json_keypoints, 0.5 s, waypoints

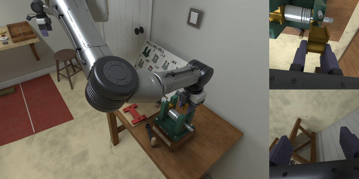R 392 -400 289, 0 0 -100, 0 -100 0, 94. L -379 415 272, 0 0 -100, -48 88 -1, 29. Base. Camera -116 827 767, -9 -73 -67, -99 11 0
{"right": {"points": [391.9, -400.1, 408.7, 391.8, -343.1, 288.7, 391.8, -457.1, 288.7]}, "left": {"points": [-379.7, 415.6, 391.9, -390.9, 436.5, 271.8, -367.3, 393.5, 272.1]}, "base": [0.0, 0.0, 0.000]}

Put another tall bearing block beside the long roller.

{"right": {"points": [391.7, -399.7, 408.5, 391.7, -342.7, 288.5, 391.7, -456.7, 288.5]}, "left": {"points": [-381.2, 415.3, 352.4, -386.1, 423.9, 232.3, -376.1, 406.2, 232.4]}}
